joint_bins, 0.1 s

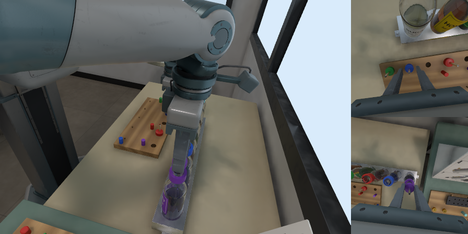R joints 106 31 -103 88 -76 86 -133, 665 -172 245, 0 0 -100, 15 -99 0, 31. L joints 92 54 -110 129 79 -75 85, 460 261 61, 0 0 -100, 15 -99 0, 47. Torso joints 703. Base. Camera 735 -447 559, -26 77 -59, 92 38 9

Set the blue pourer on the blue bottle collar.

127 128 128 129 127 127 128 0 128 128 127 128 128 129 128 93 128 128 128 128
